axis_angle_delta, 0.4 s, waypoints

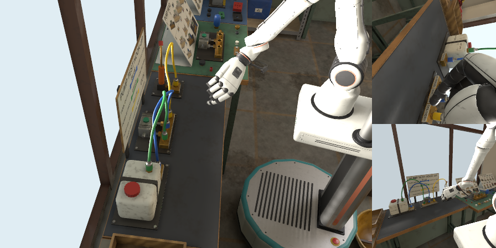R 547 78 115, 62 5 -79, -7 100 0, 19, tips 21 38 177, 22 95 178, 9 62 105, -14 57 94, -30 55 85. Camera 352 1202 1115, 18 -67 -72, -95 -30 4

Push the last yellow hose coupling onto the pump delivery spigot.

done
